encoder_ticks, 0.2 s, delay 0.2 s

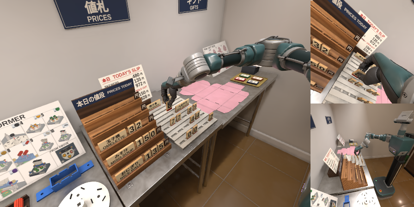R joints 87 45 -89 117 46 -78 76, 559 -78 170, 11 0 -99, 99 1 11, 3, tips 15 37 124, 23 55 126, 6 55 125, -10 42 57, -22 42 51. Torso joints 692. Base. Camera 152 292 519, 68 -49 -54, -63 -77 -9
3043,2555,1041,3381,2575,1155,2917,3,15,37,124,23,55,126,6,55,125,-10,42,57,-22,42,51,692,0,0,2048

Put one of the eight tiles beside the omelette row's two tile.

3034,2371,1038,3293,2554,1089,2989,0,17,53,119,22,46,122,5,48,122,-11,43,56,-22,42,51,691,0,0,2048
